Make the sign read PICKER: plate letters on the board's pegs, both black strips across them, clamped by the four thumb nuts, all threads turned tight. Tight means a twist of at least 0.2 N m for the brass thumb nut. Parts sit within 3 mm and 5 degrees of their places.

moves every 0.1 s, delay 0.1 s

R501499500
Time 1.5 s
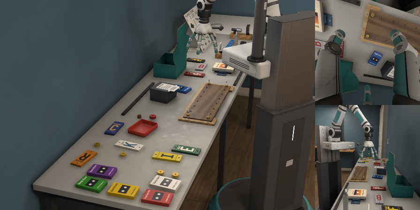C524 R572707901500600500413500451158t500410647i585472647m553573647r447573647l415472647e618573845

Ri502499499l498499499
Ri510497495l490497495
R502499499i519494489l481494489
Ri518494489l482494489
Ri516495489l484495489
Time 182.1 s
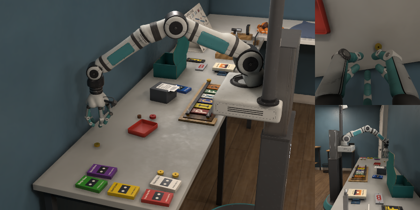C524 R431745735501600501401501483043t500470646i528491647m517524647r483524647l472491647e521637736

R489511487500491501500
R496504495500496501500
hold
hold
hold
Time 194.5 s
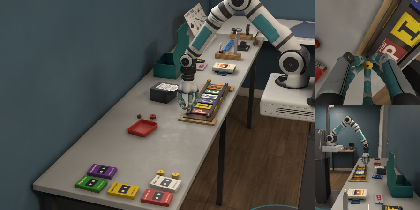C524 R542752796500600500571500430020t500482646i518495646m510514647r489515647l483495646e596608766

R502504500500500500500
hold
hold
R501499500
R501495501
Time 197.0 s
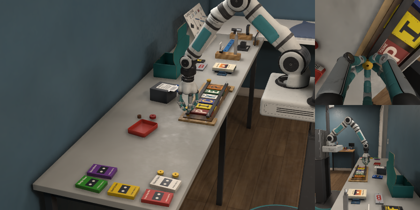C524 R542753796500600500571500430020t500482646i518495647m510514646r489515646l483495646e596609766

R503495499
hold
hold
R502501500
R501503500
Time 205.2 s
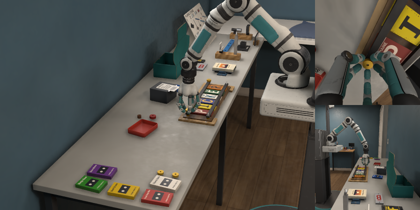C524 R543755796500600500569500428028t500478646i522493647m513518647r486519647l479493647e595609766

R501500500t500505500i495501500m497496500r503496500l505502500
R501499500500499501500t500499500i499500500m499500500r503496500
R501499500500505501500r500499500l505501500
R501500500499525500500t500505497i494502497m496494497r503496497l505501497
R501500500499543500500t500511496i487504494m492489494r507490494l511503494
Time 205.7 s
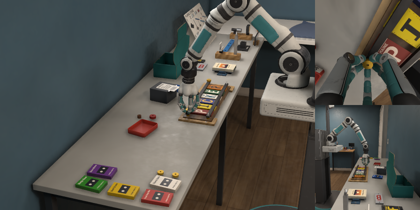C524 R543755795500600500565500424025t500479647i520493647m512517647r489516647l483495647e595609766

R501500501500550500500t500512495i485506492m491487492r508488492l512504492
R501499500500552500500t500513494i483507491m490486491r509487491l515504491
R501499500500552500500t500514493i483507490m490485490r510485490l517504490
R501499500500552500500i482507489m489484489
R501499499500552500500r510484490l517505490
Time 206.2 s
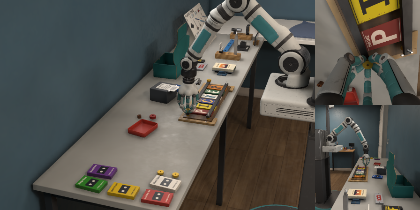C524 R543755796500600500475500403021t500481647i518494647m510515646r490515646l484495646e595609766

R501499499499552500500
R501499499499552500500
R501499499500552500500
R501499499500551500500
R501499499500551500500
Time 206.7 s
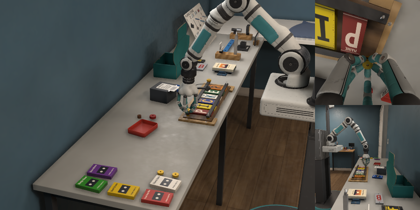C524 R543755796500600500406500467020t500481647i517493646m509515646r490515646l484495646e595610766

R501499499499552500500t500515492m491484490r509485490l517505490
R501499499499552501500
R501499499500552501500
R500499499500552500500
R500499499500552500500
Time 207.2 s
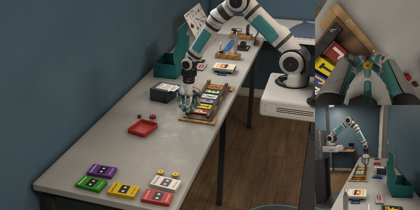C524 R543755796500600500420500560020t500481647i517494646m509515646r490515646l483495646e595610766

R500499499500552500500
R500499499500552500500
R500499499500551501500
R500499500500551501500
R500499500500552501500
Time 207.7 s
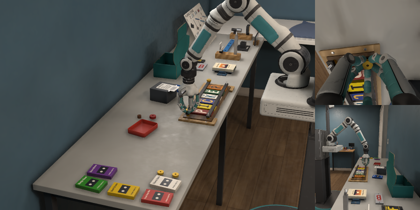C524 R543755796500600500514500599021t500482647i517494646m509516646r490515646l483495646e595610766

R500499500500552500500
R500499500500552500500
R500499500500552501500i483507490m491483489r509483489l517505490
R500499500500552501500
R500499500500552500500t499512494i486506492m493486492r507487492l513504492
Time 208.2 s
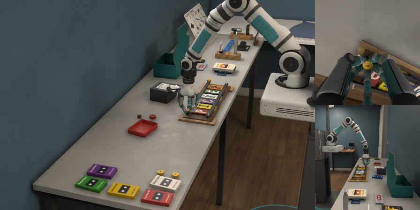C524 R543755796500600500586500552021t500482647i517494646m509516646r489515646l484495646e595610766

R500499500500552500500t500505498i495502497m497494497r503495497l505502497
R501499500500550500500t500499500i500499500m500501500r500501500l499500500
R501499500500534501500
R501499500500514500500t500499500i500500499m500500499
Ri501500500m500500499r499500500l499499500
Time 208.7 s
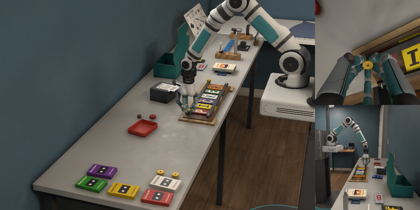C524 R543755796500600500597500475024t500480647i519493647m511517647r489517647l482495647e595610766

Rt500498499i502500499m501502499r498501499l498499499
Rt500494500i505499500m503504500r496504500l494497500
R501499500500494501500t500495500m504504500l495498500
R501499500500482501500t500497500i503500500m503502500r498502500
R501499501500469500500l499499500
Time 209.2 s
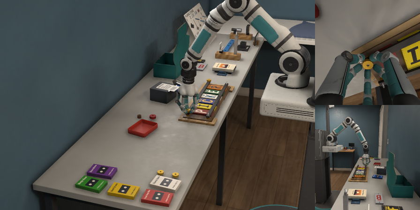C524 R543755795500600500599500487034t500475647i523492646m514521646r485520647l477493646e595609766

R501499501500457500500
R501500500500451500500
R501499500500449500500
R501499500500448500500
R501499500500448501500
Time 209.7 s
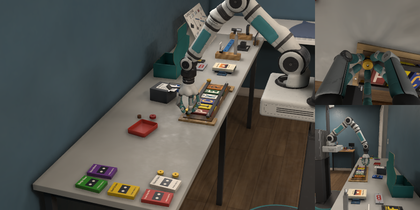C524 R543755796500600500579500562034t500475647i523492646m515521646r485520646l477492646e595610766

R501499500500449501500
R501499501500449500500
R501499500501448500500
R501500500501448500500
R501499500500449500500
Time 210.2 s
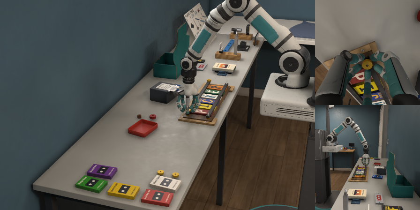C524 R543755796500600500492500600034t500475647i523492646m515521646r485520646l477492646e595609766

R501499500500449500500
R501499500500448500500
R501499500500448500500
R501499501500449500500
R501499501500449500500
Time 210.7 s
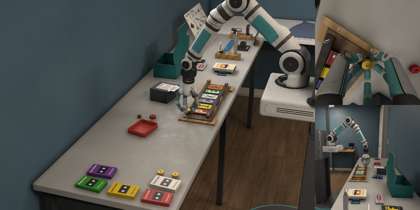C524 R543755796500600500413500550034t500475647i523492646m515521646r485520646l477492646e595610766

R501499500500448500500
R501499500501448500500
R501499500501449500500
R501499500500449500500
R501500500500448500500
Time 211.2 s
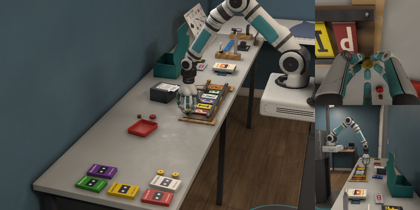C524 R543755796500600500410500456034t500475647i523492646m515521646r485520646l477492646e595609766

R501500500500448500500
R501499500500449500500
R501499500500449500500
R501499500500448500500
R501499500500448500500
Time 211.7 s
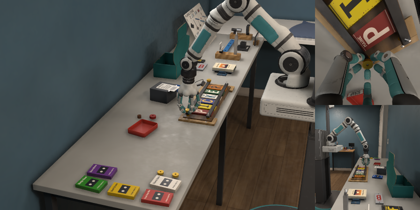C524 R543755796500600500496500400034t500475647i523492646m515521646r485520646l477492646e595610766

R501499500500449501500
R501499500500449501500
R501499500501456500500t500503500i498501500m499498500r501498500l502501500
R501499500501475500500t500505500i496501500m498497500r503496500l504501500
R501499500500492500500t500505500m498497500
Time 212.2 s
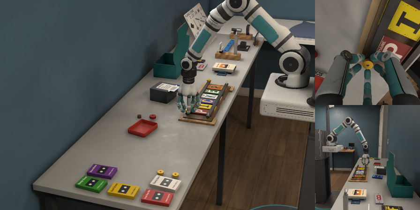C524 R543755796500600500568500426032t500476647i523493646m514520646r486519646l477493646e595610766

R502499501500498500500t500505500i496501500m498496500r503496500l504501500
R501499501500498500500t500505500i496501500m498496500r503496500l504501500
R501499500t500501500i496501500m498496500r503496500l504502500
R501499500500507500500i498501500m500501500r500500499l505502500
R501500500500527501500t500504498i497501498m498497498r503497498l503501498
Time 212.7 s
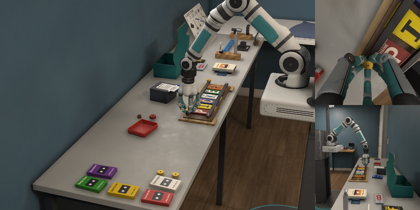C524 R543755796500600500570500429024t500480647i519494647m512517647r489516648l482494647e595609766

R501500500499544501500t500510496i491504495m493492495r506491495l509503495
R501500500499551500500t500514493i484506491m489486491r510485491l515504491
R501500500500552500500t500515492i482507489m488485490r510483489l517505490
R501499500500552500500m490485490
R501499499499552500500
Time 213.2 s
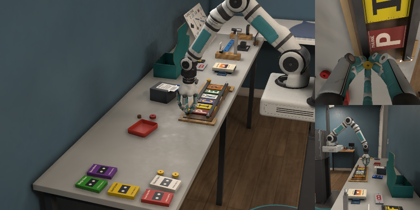C524 R543755796499600500493500400021t500482647i518494646m511516646r490515646l484494646e595610766

R501499499499552500500i483506490
R501499499500552500500
R501499499500551500500
R501499499500551500500
R501499499499552500500m492485491
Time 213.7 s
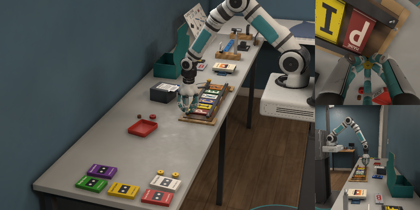C524 R543755796500600500414500450020t500482647i517494646m511516646r490515646l484494646e595610766

R500499499499552500500
R500499499500552500500
R500499499500552500500
R500499499500552501500
R500499499500552501500
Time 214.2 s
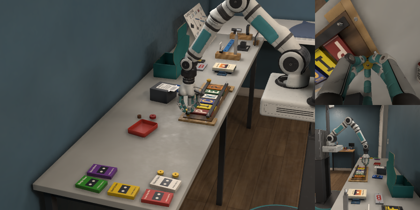C524 R543755796500600500415500553020t500482647i517494646m511516646r490515646l484494646e595610766

R500499499500551501500
R500499500499551500500m493484491
R499499500499552500500
R499499500500552501500
R500499500500552501500
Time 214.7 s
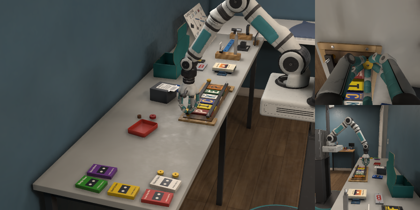C524 R543755796500600500487500599020t500482647i517494646m511516646r490515646l484494646e595610767

R500499500500552500500
R500499500500552500500
R500499500500551500500
R500499501500552500500
R500499501500552500500r508484490l515506490
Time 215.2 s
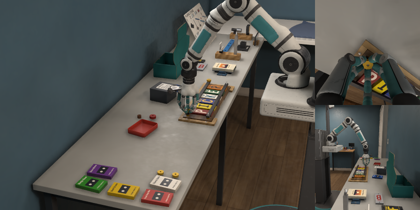C524 R543755795500600500575500567021t500482647i517494646m511516646r490515646l484495646e595610767

R500499501500552501500t500511495i487505493m494487493r506488493l512504493
R501499501500552501500t500504498i495502498m498496498r502496498l504501498
R501499501500549500500t500499500i501500500m501500500r500501500l500499500
R501499501500532500500l499500500
R501499500500512500500t500499500m501500500r500500499
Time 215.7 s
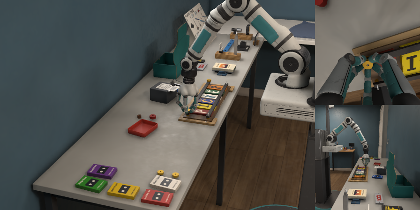C524 R543755796500600500598500480024t500481647i519493647m512517647r489516647l483494646e595610767

Ri501500499m500501499r499500499l500500499
Rt500498499i503499499m501503499r498502499l498499499
Rt500494499i506498500m503505500r496504500l494498500
R501499500500493500500
R501499500500480500500t500497500i502500501m502502501r498502501
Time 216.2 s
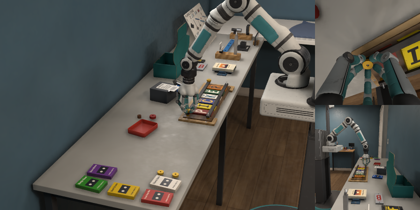C524 R543755796500600500597500477032t500476646i523492646m514520646r487519646l479493646e595610766

R501499501501467499500m500499500
R501500501501457499500
R501500500500451500500
R501499500499449500500
R502499500499449500500
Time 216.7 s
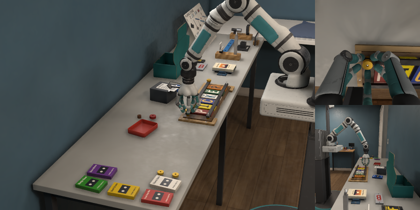C524 R543755796500600500588500548034t500475647i524492647m515520646r486521647l476492646e595610766

R501499500500449500500
R501499500500449500500
R501499500500448500500
R501499500500448500500
R501499500500449500500
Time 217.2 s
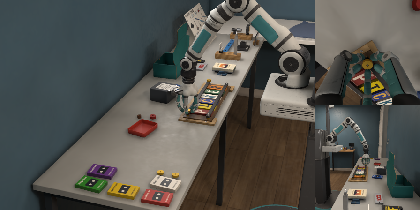C524 R543755796500600500510500600034t500475647i523492647m515520646r486521647l476492646e595610766

R501499500500449500500
R501499501500448500500
R501499501500448500500
R501500500500449500500
R501500500500449500500
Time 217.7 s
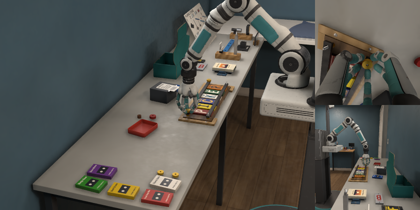C524 R543755796500600501423500564034t500475647i523492647m515520646r486521647l476492646e595610766

R501499500500448499500
R501499500500448499500
R501499500500449500500
R501499500500449500500
R501499500500449500500
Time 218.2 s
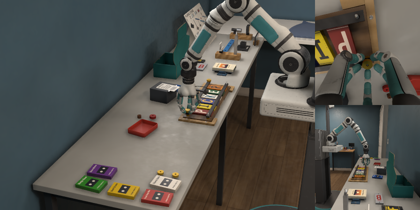C524 R543755796500600500404500472034t500475647i523492647m515520646r486521647l476492646e595610766

R501499500500448500500
R501499500500448500500
R501499500500449500500
R501499500500449500500
R501499500500448500500
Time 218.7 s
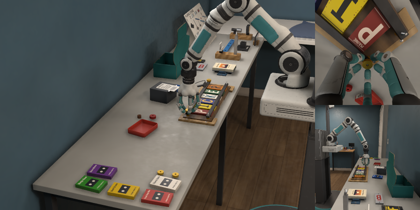C524 R543755796500600500469500405034t500475647i523492647m515520646r486521647l476492646e595610766

R501499500500448500500
R501499500500449500500
R501500501500449500500
R501500501500458500500t500503500i497501500m498498500r502496500l503501500
R501499500500478500500t500505500i495501500m497496500r503495500l504501500
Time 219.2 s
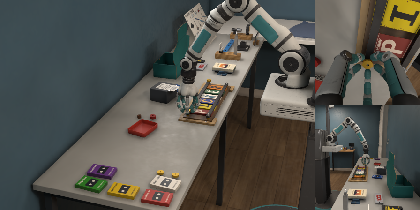C524 R543755796500600500560500420034t500475647i523493647m515520646r486521647l476492646e595610766

R501499500500493500500t500505500i495502500r503495499l504501500
R501499500500497500500t500505500i495502500m497496500r504495499l505502500
R501499500500498500500t500505500i495502500m497496500r503495500l505502500
R501499500500498500500t500503500i499500500m500499500r500499500l505502500
R501499500500509500500t500503498i495501497m497496498r503496497l503501498
